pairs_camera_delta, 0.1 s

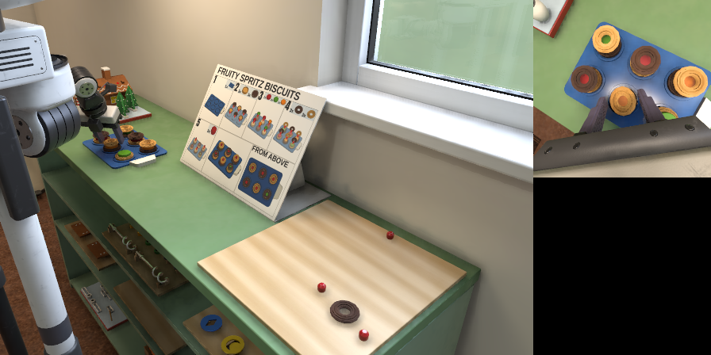R -472 -118 1335, 6 59 80, 99 8 -13, 54. Camera 560, 0 -89 -46

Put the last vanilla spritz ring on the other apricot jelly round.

position x=+0 y=+0 z=+0 grip=+6
